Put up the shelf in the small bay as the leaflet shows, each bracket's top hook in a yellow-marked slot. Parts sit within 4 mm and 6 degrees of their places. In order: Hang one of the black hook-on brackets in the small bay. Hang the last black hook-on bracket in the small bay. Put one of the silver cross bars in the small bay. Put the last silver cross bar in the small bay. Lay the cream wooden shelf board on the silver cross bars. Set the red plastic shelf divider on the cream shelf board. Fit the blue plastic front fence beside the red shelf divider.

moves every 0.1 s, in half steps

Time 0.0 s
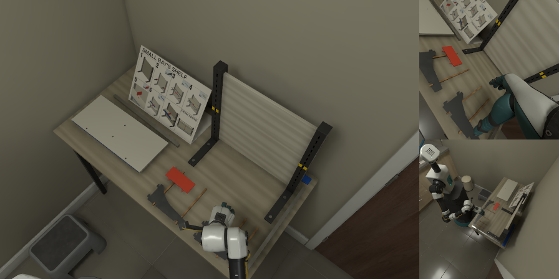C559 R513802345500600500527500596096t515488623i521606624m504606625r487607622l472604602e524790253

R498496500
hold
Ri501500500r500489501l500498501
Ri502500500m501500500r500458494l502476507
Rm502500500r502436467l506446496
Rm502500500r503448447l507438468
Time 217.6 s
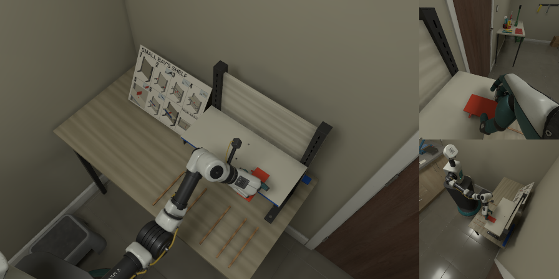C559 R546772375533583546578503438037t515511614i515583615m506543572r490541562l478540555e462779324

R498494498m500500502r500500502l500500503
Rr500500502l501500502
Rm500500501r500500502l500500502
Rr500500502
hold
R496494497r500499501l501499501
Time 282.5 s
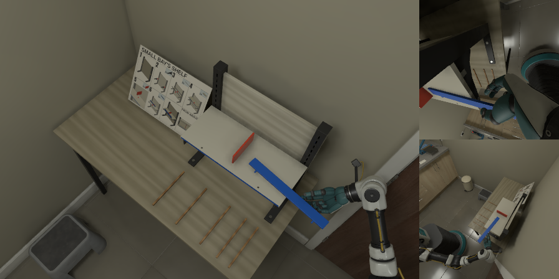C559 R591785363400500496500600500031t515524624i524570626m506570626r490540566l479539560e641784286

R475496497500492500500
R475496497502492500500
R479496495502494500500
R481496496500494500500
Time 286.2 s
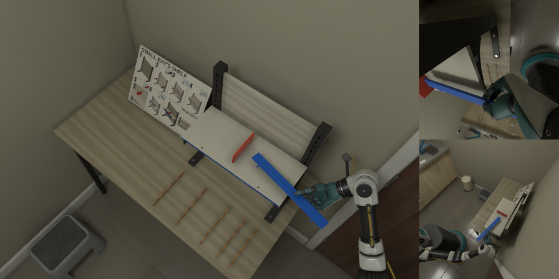C559 R582777363400501493501600502002t515537623i524554625m505554625r491541557l479541552e632782290

R482426502515512492500
R469434512526510485500
R456446520536506479500r500502499
R452460522541504477500
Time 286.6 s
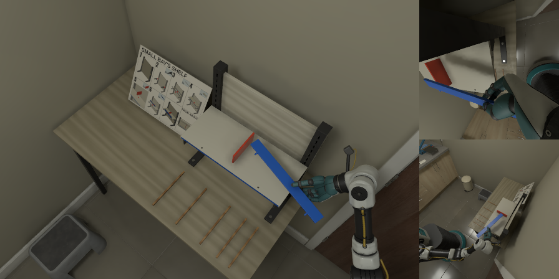C559 R576766367401513500513597520002t515537623i524554625m505554625r490542556l478541551e626779292

R450470522541502475500
R448474523541500471500
R446476523538498469500
R443478525536498467500
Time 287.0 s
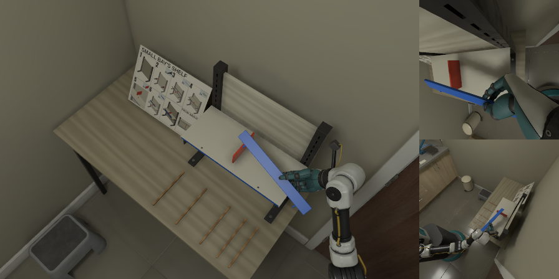C559 R568763372405530504529586542002t515537623i524554626m505554625r490543556l478541551e610777294

R439478526534496464500
R438480524531496462500
R438482522529496460500
R440484522527496460500
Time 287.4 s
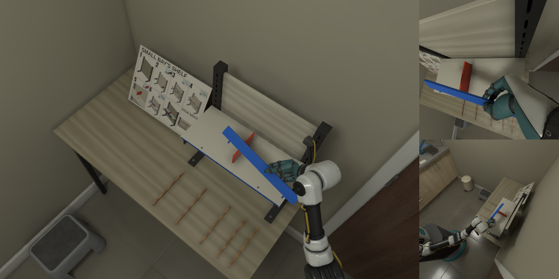C559 R555760379417554511548562562002t515537623i524554625m505554625r490543556l478541551e591770294

R438482520527496458500
R438484520527496458500
R440488518527496458500
R442490517529496458500
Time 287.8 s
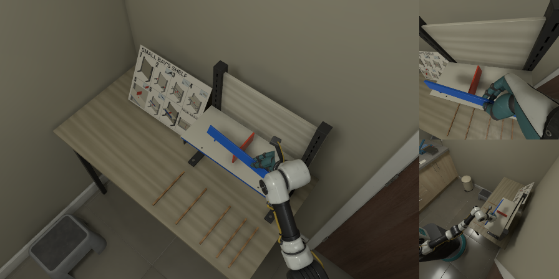C559 R544758383435573520560534572002t515537623i524554625m505554625r490543556l478541551e576761290

R441496515529496460500
R441504513527494460500
R451520510524494465500t501518493i497488495
R463538507519496473500
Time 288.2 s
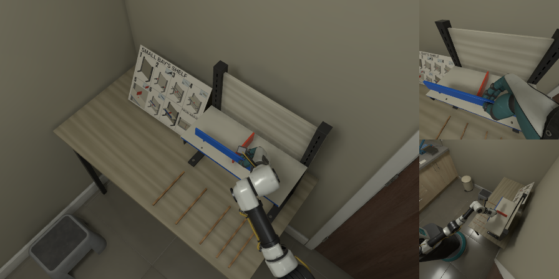C559 R534761387454583532562504578001t515537623i524553625m505554625r490543556l478541551e566756285

R478552505512498484500
R492554501
R500540496
R499520494
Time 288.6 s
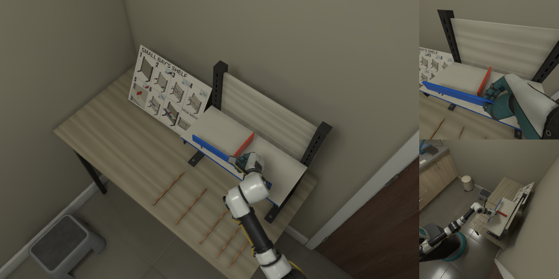C559 R532771388458584534562499579001t514537623i524553625m505554625r490543556l478541551e565764283

hold
hold
hold
R500502496502502500500
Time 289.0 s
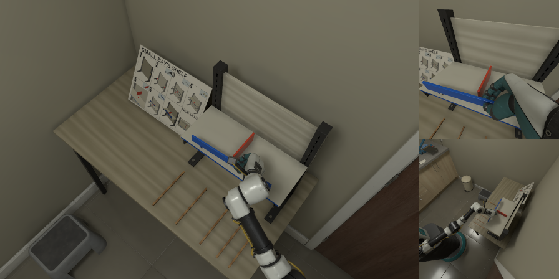C559 R532771388458584534562499579001t514537623i524553625m505554625r490543556l478541551e565765283

R500510496504504501500
R500514496504504501500
R501508496504504501500
R501504496
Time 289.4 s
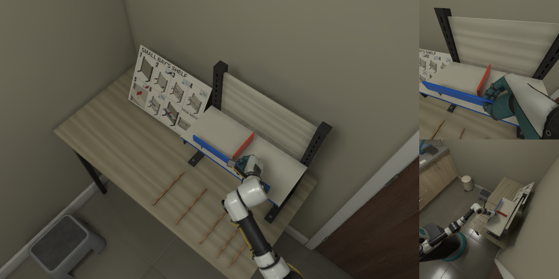C559 R532774388458583538564497577001t514537623i524553625m505554625r490543556l478541551e564769282

R499502494
hold
R500498496
hold
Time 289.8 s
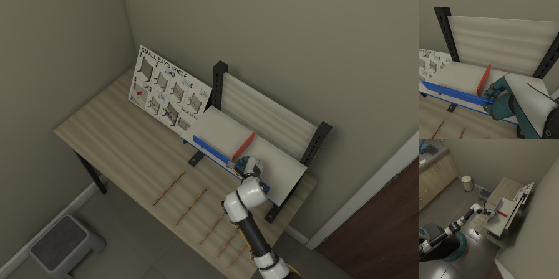C559 R532775388458583538564497577001t514537623i524553625m505554625r490543556l478541551e564770282

hold
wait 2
R500498496502502502500
R500500496
R500502496
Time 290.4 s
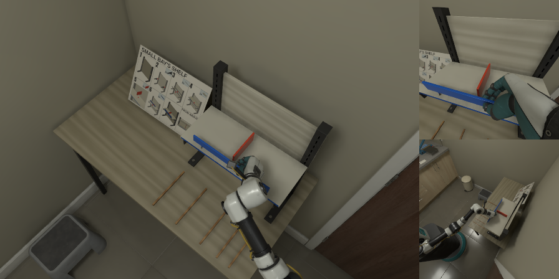C559 R532775388458582538565497576001t514537623i524553625m505554625r490543556l478541551e564770282

R501500496500500500500
R501502496
R501502496
R500504496
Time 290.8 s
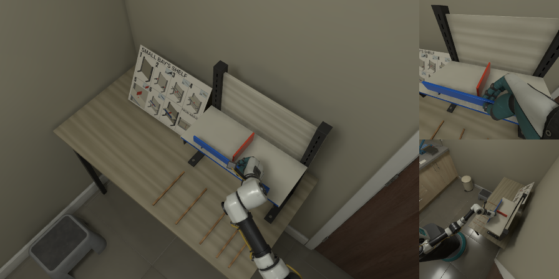C559 R532776388458582538565498576001t514537623i524553625m505554625r490543556l478541551e565771282

R500504496
R500506496
R500504496
R500504496
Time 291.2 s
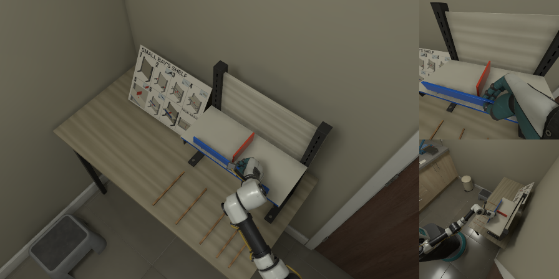C559 R532778388458582538565498576001t514537623i524553625m505554625r490543556l478541551e565772282

R500502496
hold
hold
Rt501510497i498494497m500496498
Rt500499500i500499500m500499500
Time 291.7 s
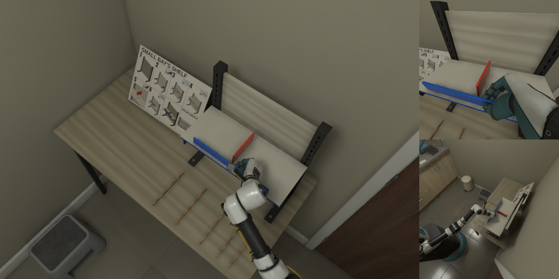C559 R532779388458582538565497576002t514536624i523553625m505554625r490543556l478541551e565773282

Rt500498500i500502500m500502500
Rt500496500i500504500m500504500
Rt500491500i500514500m500512500r500499502l500499501
Rt500490500i500512500r500497503l501497503
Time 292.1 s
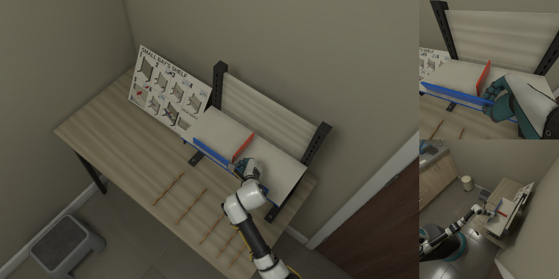C559 R532779388458582538565498576017t514530624i524562626m505561625r490542557l478541551e565773282

Rt500495500i500508500m501508500r500499505l500498506
Rr500499503l500499504
R505486491r500501505l500500502
R514468482r500499505l500501504
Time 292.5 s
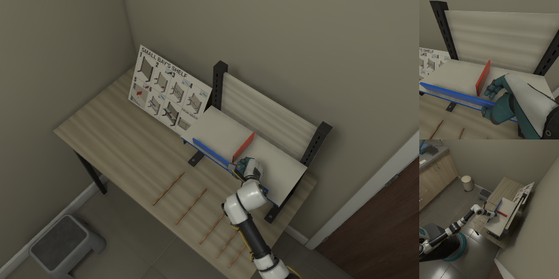C559 R533778387458582538565498576025t514527624i524566625m506566625r490541562l478539556e565773282

R523450475t501488501i500512500m500512501r500499505l500501503
R526442468i500513500m500513501l500500502
R513444456500498504500m500511500l501500501
R488448435501496512500
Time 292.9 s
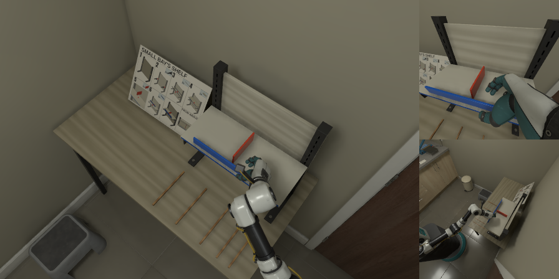C559 R536768381456581539564499577048t515515625i524579625m506579626r490540566l479540559e565775281

R461456414501494520500l501500501
R445464402501492526500
R441470399503490528500
R444476404503490526500
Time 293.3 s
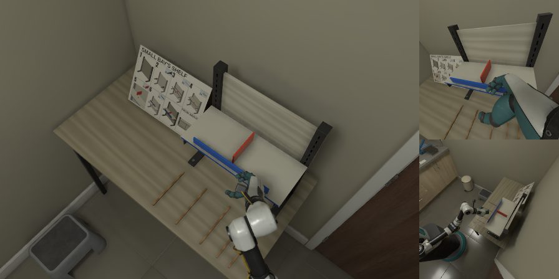C559 R527762364442573537560507580050t515514625i524579625m506580625r490540566l479539560e559783274

R451478417501492524500
R462482434501494520500
R476488457500496512500
R487494477
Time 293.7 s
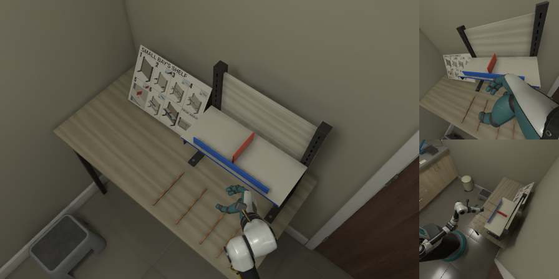C559 R518758350431564535555514582050t515514625i524579625m506580625r490540566l479539560e554788266

hold
hold
hold
hold
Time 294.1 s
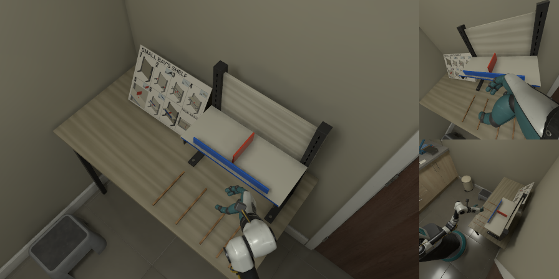C559 R518758350431564535555514582050t515514625i524579625m506580625r490540566l479539560e553788266

hold
hold
hold
hold
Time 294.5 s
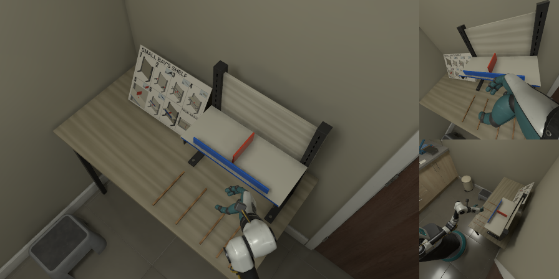C559 R518758350431564535555514582050t515514625i524579625m506580625r490540566l479539560e553788266

done
